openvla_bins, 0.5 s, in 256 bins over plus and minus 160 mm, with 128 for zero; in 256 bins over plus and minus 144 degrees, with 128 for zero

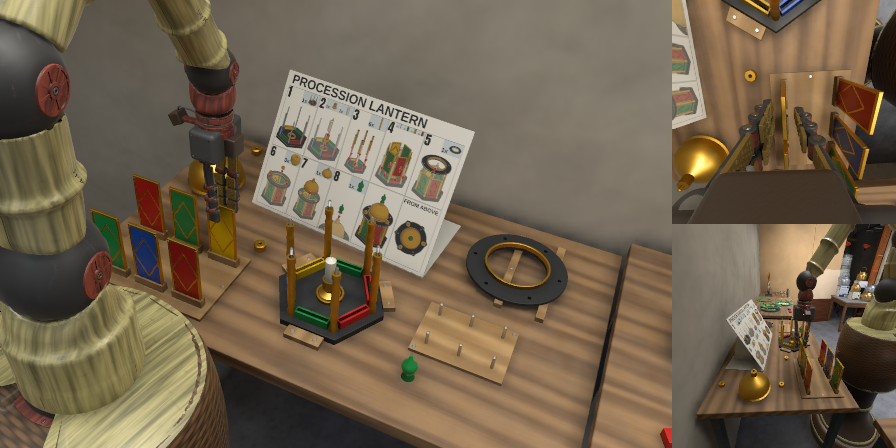R -215 -33 1238, -6 78 62, -43 54 -72, 28. Base. Camera 929, 4 -76 -65

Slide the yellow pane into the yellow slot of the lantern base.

127 129 128 127 128 128 1 128 128 128
